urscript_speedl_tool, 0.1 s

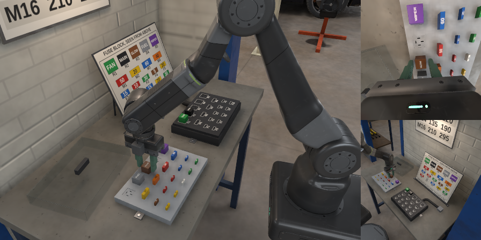R -110 629 646, 0 100 0, 90 0 -44, 40. Base. Camera 653, 0 58 82, 100 1 0

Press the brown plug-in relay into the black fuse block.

speedl(in_tool([0.000, 0.000, 0.000, 0.00, 0.00, 0.00]), a=5)
rq_move(163)
set_base([0.000, 0.000, 0.00])
